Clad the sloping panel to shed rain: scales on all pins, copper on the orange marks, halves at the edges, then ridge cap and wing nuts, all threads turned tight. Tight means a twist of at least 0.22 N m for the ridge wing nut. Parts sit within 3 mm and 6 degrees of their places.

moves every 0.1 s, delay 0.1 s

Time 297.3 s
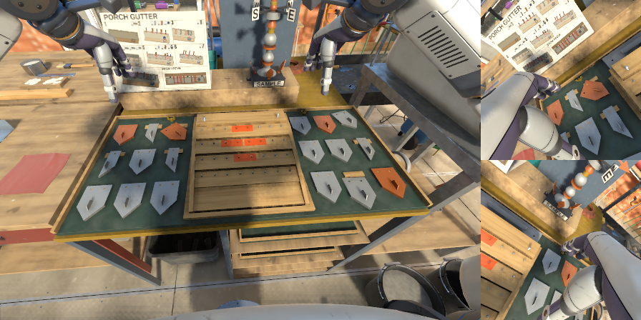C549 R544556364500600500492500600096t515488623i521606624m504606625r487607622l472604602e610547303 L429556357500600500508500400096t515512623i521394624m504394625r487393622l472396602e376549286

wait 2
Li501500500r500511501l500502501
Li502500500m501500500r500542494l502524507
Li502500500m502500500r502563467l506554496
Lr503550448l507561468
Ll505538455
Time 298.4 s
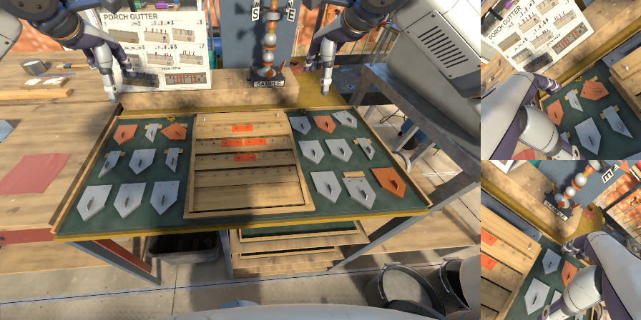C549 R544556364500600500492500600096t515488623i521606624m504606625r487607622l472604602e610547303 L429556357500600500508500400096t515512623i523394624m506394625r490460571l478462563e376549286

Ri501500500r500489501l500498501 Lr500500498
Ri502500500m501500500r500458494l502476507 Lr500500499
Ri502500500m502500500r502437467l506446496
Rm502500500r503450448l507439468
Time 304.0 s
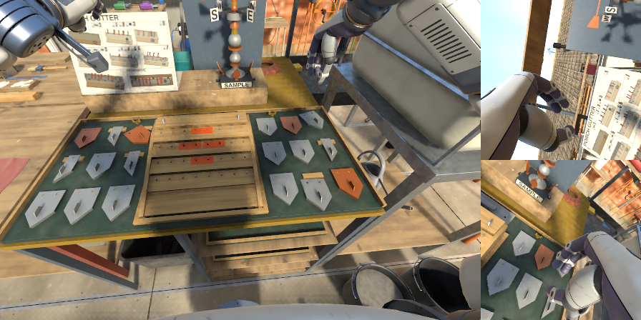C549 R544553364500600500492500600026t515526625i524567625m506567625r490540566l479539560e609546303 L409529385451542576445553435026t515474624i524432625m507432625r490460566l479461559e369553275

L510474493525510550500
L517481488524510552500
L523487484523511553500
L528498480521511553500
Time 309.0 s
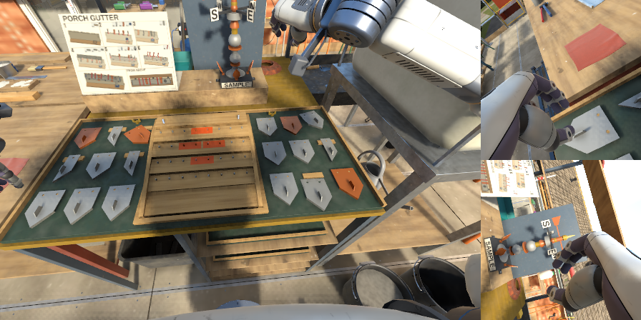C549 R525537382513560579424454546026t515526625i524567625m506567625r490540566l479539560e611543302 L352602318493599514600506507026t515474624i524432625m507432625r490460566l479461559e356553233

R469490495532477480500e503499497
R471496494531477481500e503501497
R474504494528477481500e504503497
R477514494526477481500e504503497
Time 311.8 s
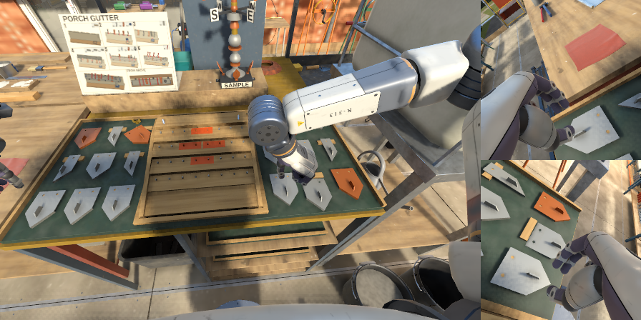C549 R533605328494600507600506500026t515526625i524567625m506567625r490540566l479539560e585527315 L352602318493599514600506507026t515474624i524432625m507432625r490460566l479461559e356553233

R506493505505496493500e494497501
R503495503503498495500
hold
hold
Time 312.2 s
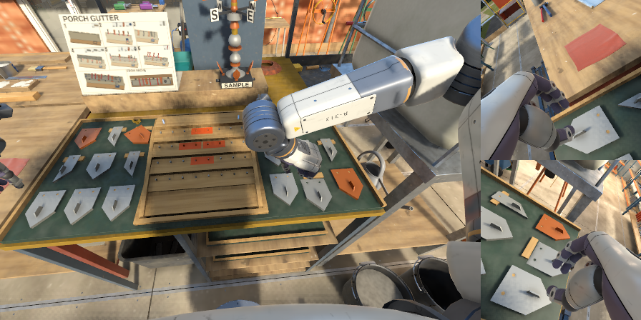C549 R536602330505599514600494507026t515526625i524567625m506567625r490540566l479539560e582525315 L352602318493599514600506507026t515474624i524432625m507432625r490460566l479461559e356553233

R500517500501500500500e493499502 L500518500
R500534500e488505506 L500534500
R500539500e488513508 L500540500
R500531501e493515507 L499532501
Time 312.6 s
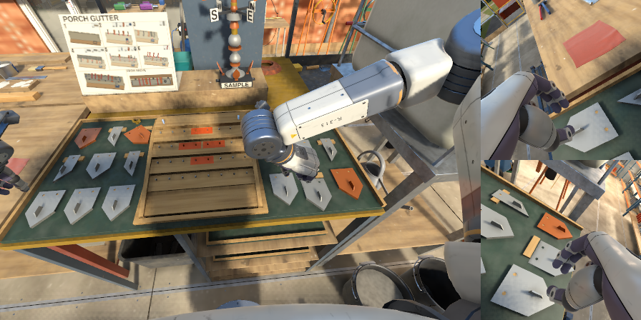C549 R536608330505599515600494507026t515526625i524567625m506567625r490540566l479539560e579526317 L352608318493599514600506507026t515474624i524432625m507432625r490460566l479461559e356553234

R500518500 L500519500500501500500
R501507499
R500501499
hold
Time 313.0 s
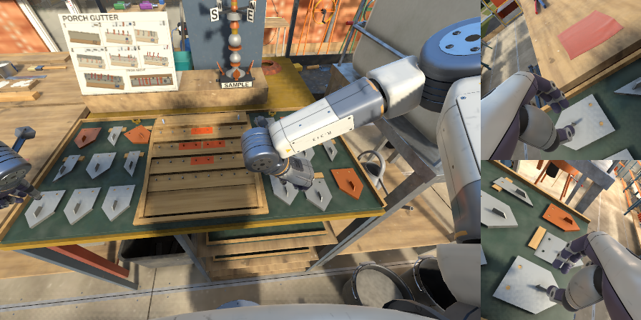C549 R536617330505599515600494507026t515526625i524567625m506567625r490540566l479539560e577530318 L352617318493599514600506506026t515474624i524432625m507432625r490460566l479461559e356554234

hold
hold
R497514501500498501500t500501500
R495527502t500509498i500496499m500496498r500500499l500500499
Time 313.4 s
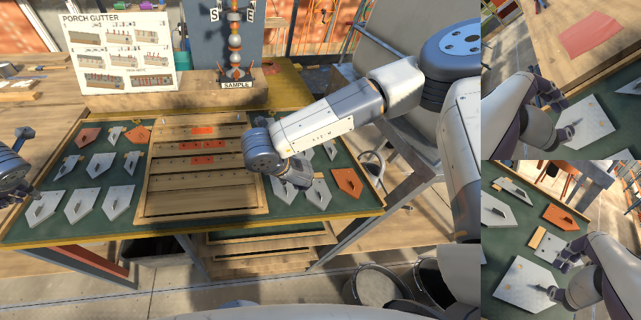C549 R536617330505599515600494507026t515526625i524567625m506567625r490540566l479539560e577530318 L352617317493599514600506506026t515474624i524432625m507432625r490460566l479461559e356554234

R496529501499498500500t500503500i500497500m500497500r499500500
R498521501t501510497i499495499m500495498r500500499
R499510500t500498501i500501501m500501501r500500501
R500504500i500501501m500501501l501500500
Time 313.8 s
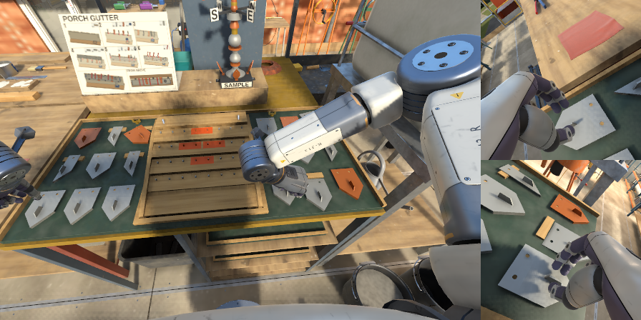C549 R534626331504599514599494509016t515532624i523563625m506563625r490540566l478539559e574537321 L352617317493599514600506506026t515474624i524432625m507432625r490460566l479461559e356554234

hold
hold
hold
R501501500t500506500i500493500m500495500
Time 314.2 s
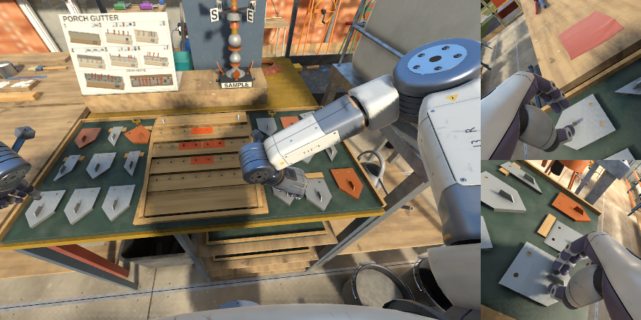C549 R534628331504599515599494509020t515530625i523565626m506564626r490540567l479539559e573537321 L352617318493599514600506506026t515474624i524432625m507432625r490460566l479461559e356554234

R501502499r500500499
R501502499t500506500i500493500m500494500
Rt500505500i500493500m500494500
Rt500505500i500493500m500494500
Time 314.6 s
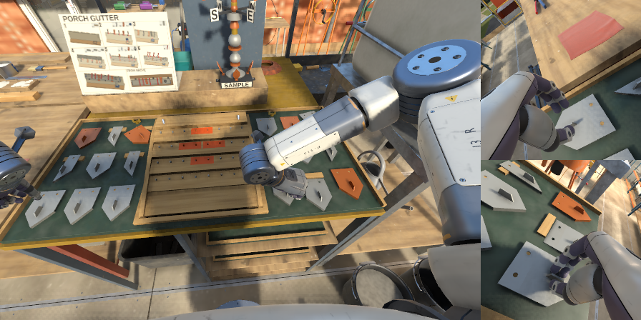C549 R534628331504599515599494509007t515536625i524557626m506558626r490540566l479539559e574538321 L352617318493599514600506506026t515474624i524432625m507432625r490460566l479461559e356554234

Rt500505500i500494499m500494500
Rt500502500m500497500
Rt500508497i499494498m500498498
R500501500t501515494i498492497m500496497r500500497l500500498
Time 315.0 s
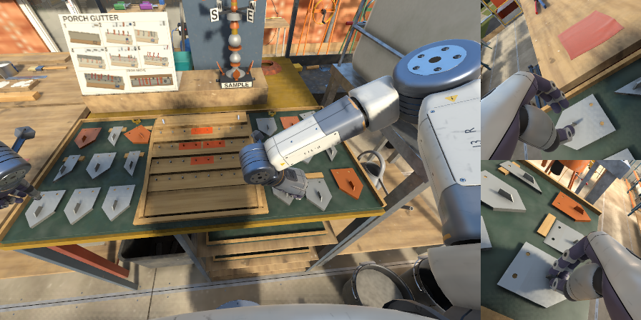C549 R534628331504599515599494509000t515538625i524553626m506553626r490540566l479539559e574538321 L352617318493599514600506506026t515474624i524432625m507432625r490460566l479461559e356554234

Rt502519492i497490496m500494496
Rt502517493m499493496r500500497l501500497
R500498500t502517493i497489496m499492496r500500497
R500489500r500500497l501501498
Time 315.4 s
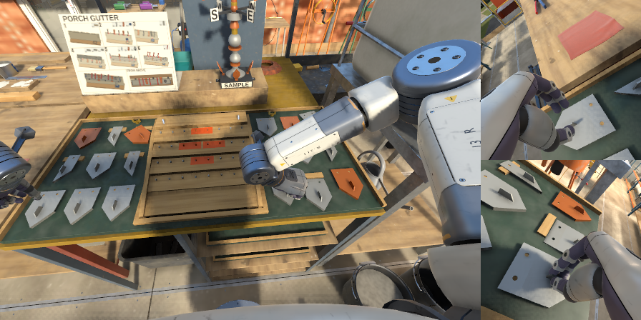C549 R534628331504599515599494509000t515540624i524552626m506553625r490540563l479539556e574538321 L352617318493599514600506506026t515474624i524432625m507432625r490460566l479461559e356554234

R498478500r500500497l500500498
R488466499501501500500
R476459497503501500500t503518493i497490496r500501497l500500498
R461465496504500500500e467478501
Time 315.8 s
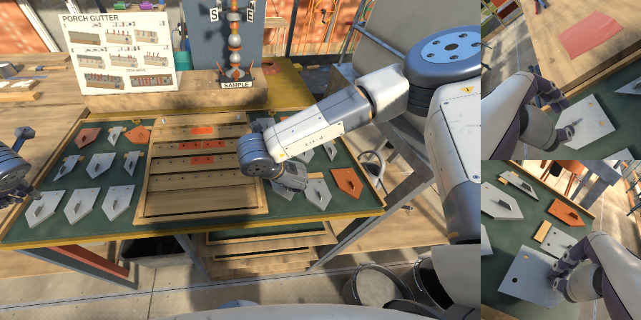C549 R531618330504599515599494509000t515539624i524551626m506553625r490540560l479539554e574533320 L352617318493599514600506506026t515474624i524432625m507432625r490460566l479461559e356554234

R450476495504500500500e448475500
R443489495505501500500r499501498l500501499e439485501
R442496494506501500500e439498500
R442500494506501500500e444515501
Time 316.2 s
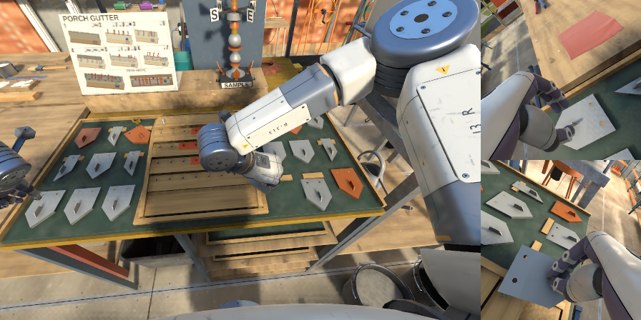C549 R512610329505597522600493507000t515539624i524551626m506553625r490541557l479540552e556525320 L352617318493599514600506506026t515474624i524432625m507432625r490460566l479461559e357555234

R443501494506500500500r500501499l500501499e453532503
R442501495505500500500e459544503
R446503495505501500500e458543498
R460512498504501500500e468535496
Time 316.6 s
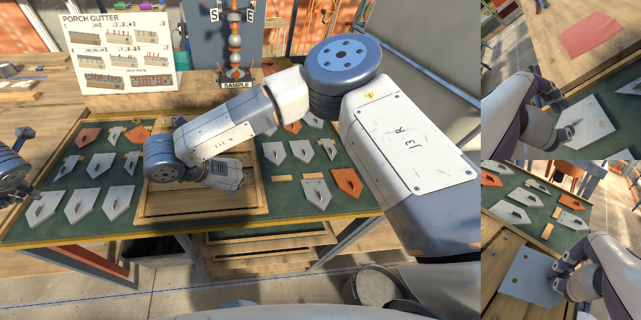C549 R488610327506596529600492506000t515539624i524551626m506553625r490542556l478541551e536536321 L352617318493599514600506506026t515474624i524432625m507432625r490460566l479461559e356554234

R475520500503500500500e478528496
R490516501e490517498
hold
hold
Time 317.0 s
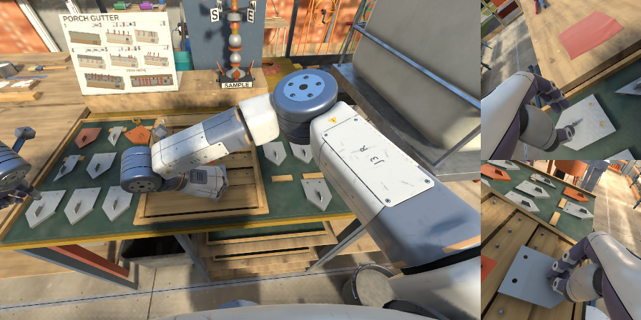C549 R479616327506595532600492505000t515539624i524551626m506553625r490542556l478541551e526547320 L352617318493599514600506506026t515474624i524432625m507432625r490460566l479461559e356554234

hold
R500500500
R500502500501501501500 L499505498499499500500t500497500i500501500m499502500
R501505499501503502500 L498514494499498499500t501486497i499507499m499507498r500500498l500500499
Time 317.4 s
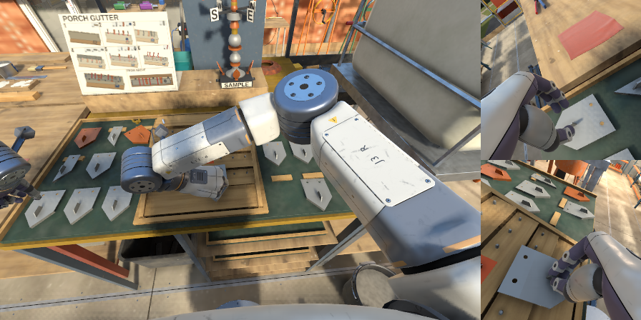C549 R479616327506595532600492505000t515539624i524551626m506553625r490542556l478541551e526547320 L352617318493599514600506506026t515474624i524432625m507432625r490460566l479461559e356554234

R502507498501504503500 L498520491500497499500t500495499i500502500m500503499r499500500l500501500
R502508497500505503500e504511502 L497521491t501485495i499508498m500508497r500500498l500500499
R501508498500504502500e503512502 L498518494500498500500t500500501i500501500m500501500r500500501l500500501
R500509499e502512500 L499514497t501492498i500505499m500504499r500500498l500499498
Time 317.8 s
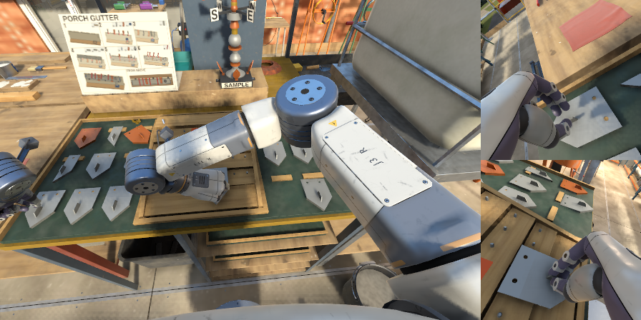C549 R480619326504594532600496499000t515539624i524551626m506553625r490542556l478541551e527550320 L351624314493599513599505509007t516461621i523439624m506440623r490460565l479461558e356555234

R500509501e501510500 L500510499t499511503i501496501m500496502r500500501l500500501
R500508501e501509500 L500504500
R500506501t504518493m500493497r500501500
R500503500
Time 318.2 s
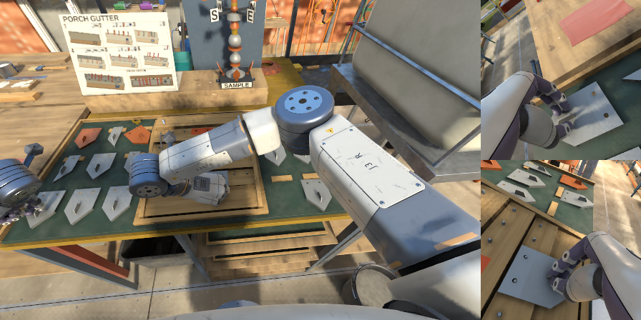C549 R480623326504594533600496498000t515539624i524551626m506553625r490542556l478541551e527554320 L351628314493599513599505510017t515469624i524436625m506437625r490460566l479461559e356556234

hold
L500500500
hold
Rt503514495i498492497m499495498 L500501500t500495500i500504500m500504500
Rt501505498i499497499m500498499 L500503500
Rt500499500i500501500m500501500 L499504501501501499500t500495500i500504500m500505500
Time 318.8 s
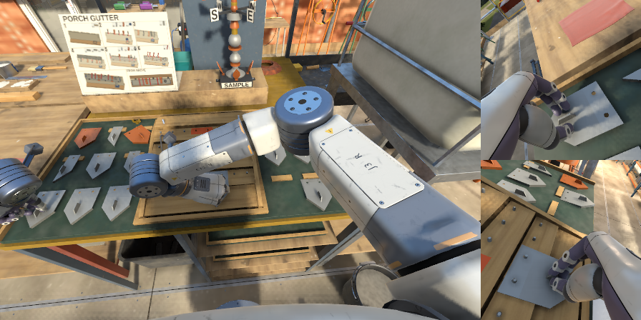C549 R480623326504594533600496499000t515539624i525551626m507553625r490543556l478541551e527555320 L351628314493599513599505510016t515469624i524438625m506438625r490460566l479461559e356556235

Rt500497500i500503500m500503500 L499503501t500496500i500504500m500505500
R500499500t500496500i500508501m500505500 Lt500496500i500504500m500505500
R500491500t500489500i499515499m500512500r500498503l500499501 Lt500496500i500504500m500504500
R502483502t500493500i499511499m500509500r500497504l501498505e503484502 Lt500496500i500504500m500504500
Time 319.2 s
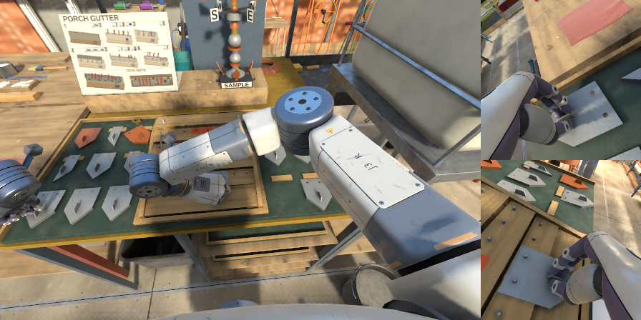C549 R480622326504594533600496499007t515535624i525557626m507557625r490543556l478541551e527555320 L350628314494599514599505509005t515463624i524443625m506444625r490460566l479461559e356556234

R514478509499500500500t500496500i499505499m499505500r500498506l500499504e516478505 Lt500496500i500504500m500504500
R528478517498499500500l500499503e530477508 Li500505500m500499500e500501500
R541484524497499500500i500499500l500500502e540474508 Lt500497499i500501500m500501500
R547491527497498499500r500500502e540464504 Lt501490496i499503498m500504498r500500499l500500499
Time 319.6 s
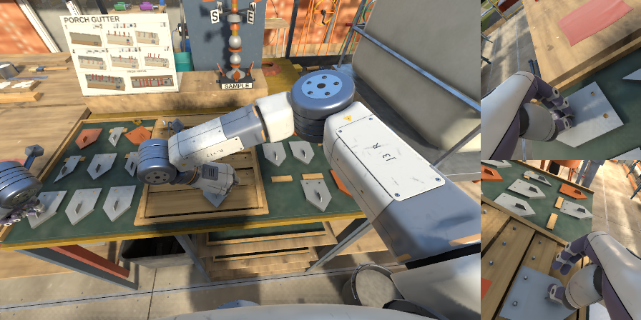C549 R487615331504595531600496500021t515529624i523565625m506564625r490540562l478539556e533548322 L350629314494599514599505509000t515461625i524446626m506446625r490460566l479461559e357555235

R548493529497498499500r500500502l501500502e536455499 L501501500500500500500t502485494i498506497m499508497r500500497l501500497
R547494528497498499500r500500502e536460496 Lt502483494i498508497m499509496
R548494528496499500500r500500502l500500502e540474496 Li498508497r500500497l501499497
R548496528496499500500l500500502e543488497 L500499500r500500497l501500498
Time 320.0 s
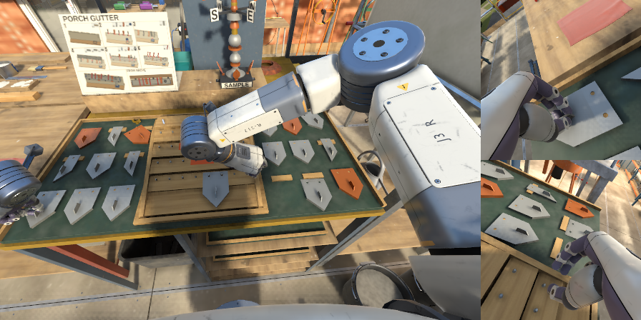C549 R507611342504596527600495502020t515529624i524564625m506564625r490540565l479539558e549532322 L351628314494599514599505509000t515460624i524446625m506447625r490460563l479461557e357556234

R549499529497498500500r500500501 L500491500l500500498
R548503529497498499500 L503480500r500500497l500500498
R548506528497498499500 L518474501501500501500
R547508528497498499500 L536475503502500501500r500499497l500499498
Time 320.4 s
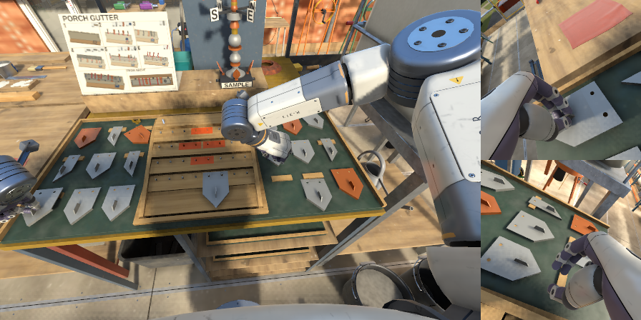C549 R528612354503598522600495505020t515529624i524564625m506564625r490540566l478539560e570530320 L353622314494599514599505509000t515460624i524446625m506447625r490460559l479460554e356555233

R549509529497499499500e534509494 L551482505
R548510528497499499500 L557489505502500500500
R548511528497498500500 L560493506503500500500m500507496r499499498l500499499
R544511526498498500500 L558493505503500501500
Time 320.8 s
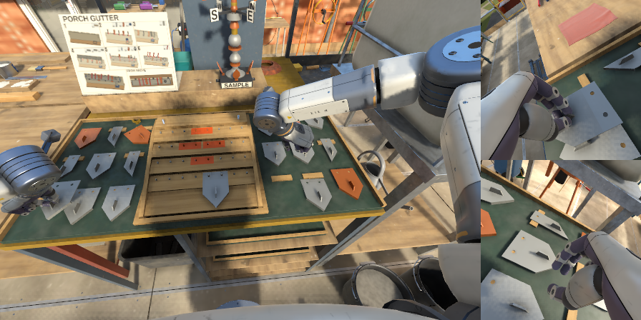C549 R545616364504598518600495507020t515529624i524564625m506564625r490540566l478539560e580532318 L372617316493598517599505509000t515460624i524446625m506447625r490459558l479459552e357557239

R532513519499499499500 L551494504502500501500
R518515511 L541495503502500500500t501484494r500498499l500499499e509509532
R509517506 L537496504e509498533
R505513503500500500500e504512501 L540496504502500500500e512483542
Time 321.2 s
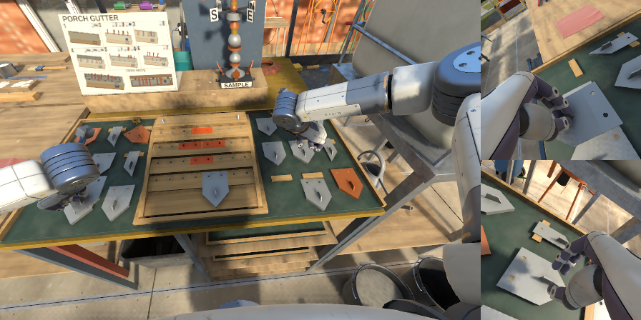C549 R557621371504599516599494509020t515529624i524564625m506564625r490540566l478539560e586535316 L391615317492598521599506510000t515459624i524446625m507447625r490457556l478458551e360562253

L546494504e517470550
L550494504502500501500e524468555
Re500500500 L555494504502500501500e533470559
L558496504502500500500e542476559
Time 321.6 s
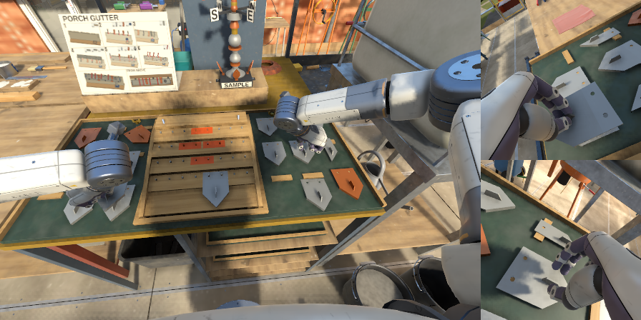C549 R558624371504599516599494509020t515529624i524564625m506564625r490540566l478539560e587538316 L410613319491597523599507510000t515459624i524446625m507447625r490457556l478458551e367553272

L560498505502500500500e550478558
L561501505502500500500e556478554
L561501505503500500500e564473549
L561501504503500500500e568470541
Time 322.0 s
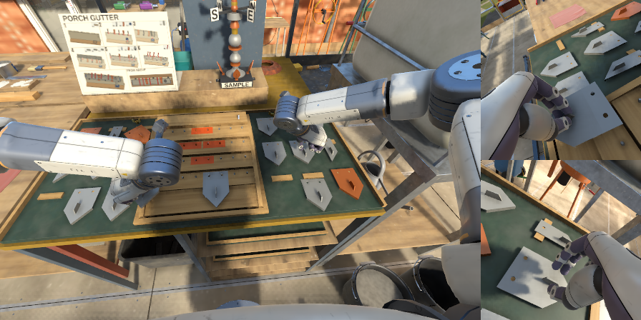C549 R558623371504599516599494509020t515529624i524564625m506564625r490540566l478539560e587539316 L434612321490596527599507510000t515459624i524446625m507447625r490457556l478458551e387544295

L560500505503500500500e574468533
L554505505502500500500e571472524
L538515505501500500500e553489516
L521520504e531505510
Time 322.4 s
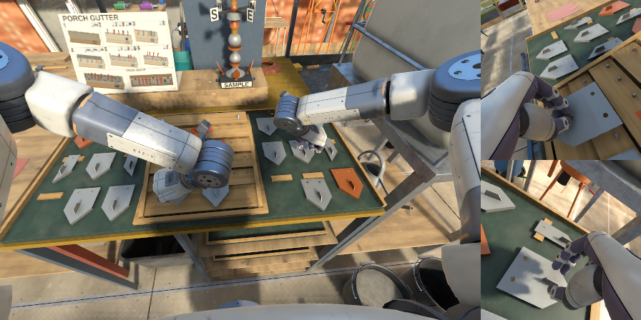C549 R558623371504599516599494509020t515529624i524564625m506564625r490540566l478539560e587538316 L456614323489595530599508511000t515459624i524446625m507447625r490457556l478458551e415532309

L507514502
L501505501
hold
hold
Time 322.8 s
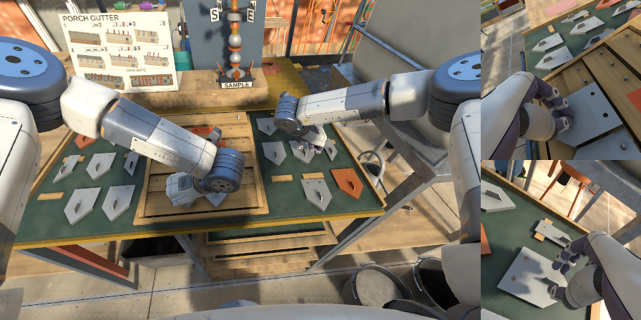C549 R558624371504599516599494509020t515529624i524564625m506564625r490540566l478539560e587539316 L460619324490595530599508511000t515459624i524446625m507447625r490457556l478458551e423534312

hold
hold
R500503501499500500500 L498502501499501499500
R500506501 L497504501
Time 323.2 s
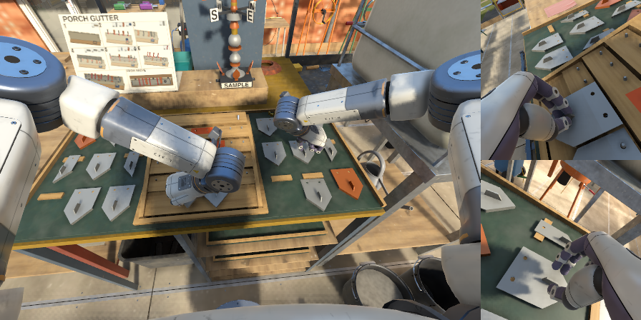C549 R558624371504599516599494509020t515529624i524564625m506564625r490540566l478539560e587539316 L460619324490595530599507510000t515459624i524446625m507447625r490457556l478458551e423534312

R500508501 L498506501499501499500
R500507500 L499507502
R501506500 L500508502
R500505500 L500507501
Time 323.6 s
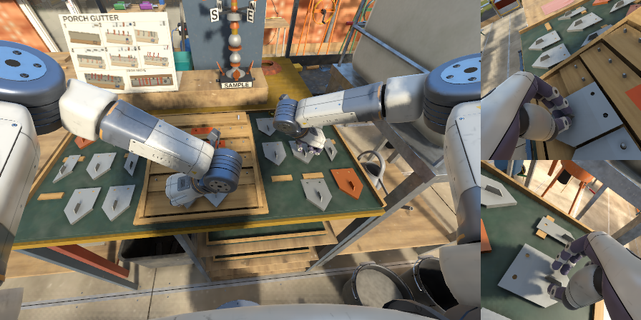C549 R558627372504599515599494509020t515529624i524564625m506564625r490540566l478539560e586540317 L459621325491595529599506509000t515459624i524446625m507447625r490457556l478458551e422535312

R500504500 L500504500
hold
L500500500
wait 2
R500501500500500499500t500505500i500495500m500496500 L500500500t501492497i499504498m499504498
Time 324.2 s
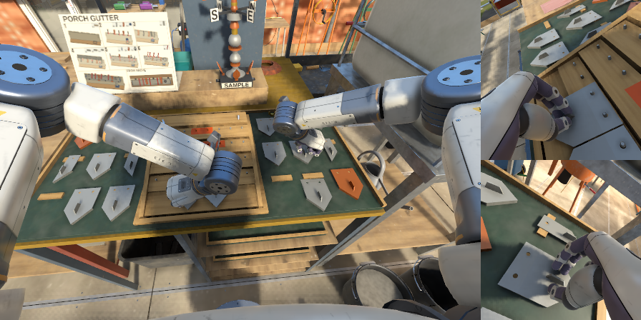C549 R558628372504599515599494509020t515529624i524564625m506564625r490540566l478539560e586541317 L459623325491595529599506509000t515459624i524446625m507447625r490457556l478458551e422536312

R499502500 Lt499500500i500501500m500501500
Rt500505500i500495500m500496500 Lt500502500i500498500m500498500
Rt500505500i500495500m500496500 L500498500t500504500i500496500m500495500
Rt500505500i500495500m500496500 L500491500t500510500i501488501m500489500r500501502l500501501
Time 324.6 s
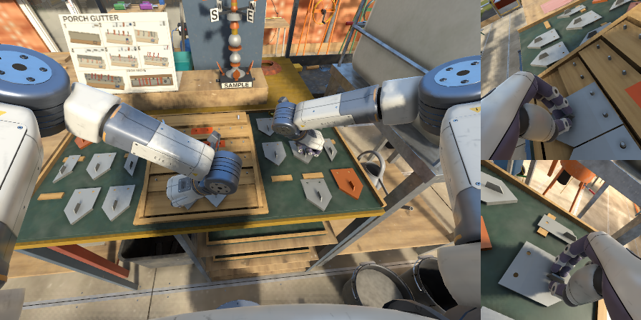C549 R558628372505599515599494509010t515534625i524559625m506560625r490540566l478539560e585542318 L459623325491595529599506509002t515462625i524445625m507445625r490457556l478458551e422536312

Rt500505500i500495500m500496500 L497483500t500509500i500491500m500491500r500504504l501502505
R500500499t500505500i500494500m500496500 L484480498498500500500t500506500r500501505l500501503
Rt500505500m500496501 L468482496497499500500r500501503l501502505
Rt500500499i500499499m500496500 L455489495496499500500r500499504l500500503
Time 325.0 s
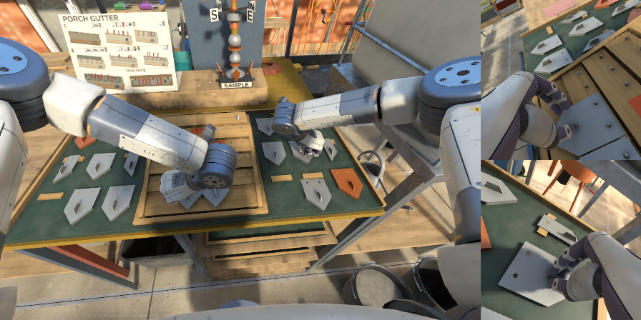C549 R558628372505599515599494509000t515539625i524554626m506555625r490540566l478539560e585541318 L453616324491596527599507509020t515471624i524435625m507435625r490459560l478460555e414531309

Rt500505498i499496498m500499499 L449497495496500499500l500500503
Rt501512496i498493498m500497498r500500498l501500498 L446501494496500499500r500499503l500500502
Rt501519494i498491497m500495497r500500497 L446502494496500500500r500500502
Rt502520492i497490496m499493496l501500497 L447502494496500500500e456495467
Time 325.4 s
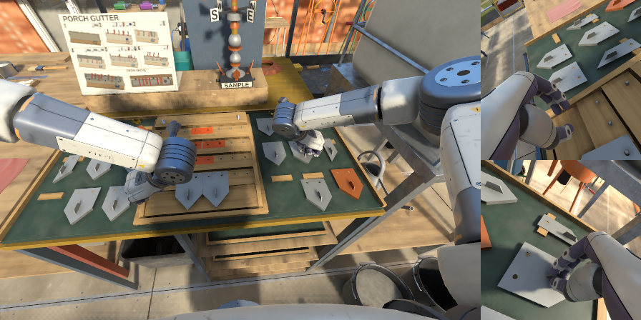C549 R558628372505599515599494509000t515540625i524553626m506554625r490540564l479539558e586541318 L432615322492597522599506509021t515471625i524435625m507435625r490458564l478460558e395528298

R500498500t502519493r500500497 L447502494496500500500r500501501l501500501
R500489500i497490496r500500497l501500498 L447504494496500500500r500501501
R498479499r500500497l500500498 L449508495497499500500l500501501e458515460
R488472491501500500500 L461516496498499500500e469524471
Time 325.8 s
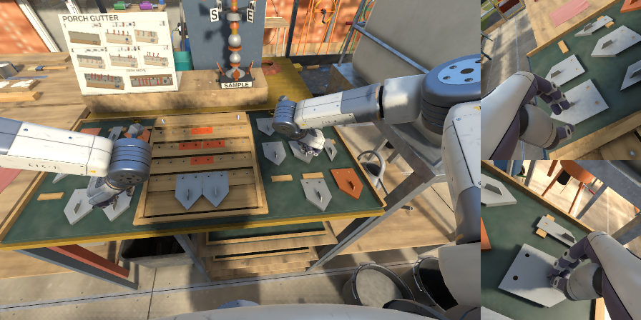C549 R558626371505599515599494509000t515541625i523553626m505554625r490540561l479539556e586541317 L413617319493598517599506509021t515471625i524435625m507435625r490459565l479460559e382528287

R477472481502500500500i498489496r500500497l500500498 L476522497498500500500r500500501e479528483
R467476474503500500500 L489516499e490520493
R462482470503500500500r500501497l500501498 L497507500l501500500
R460485468503500500500
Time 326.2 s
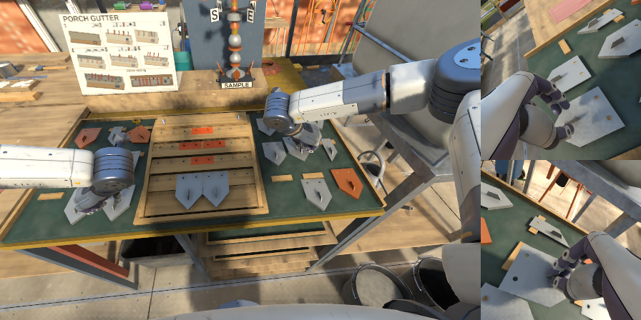C549 R546615362505598518599493509000t515540625i524552626m505554625r490540558l479540553e583534317 L405623319493599514599506509021t515471625i524435625m507435625r490460566l478461560e372538278

R460485467504500500500
R459485467504500500500r499501499l500501499
R458487467503500500500e466485505
R458492468503500500500e459483504
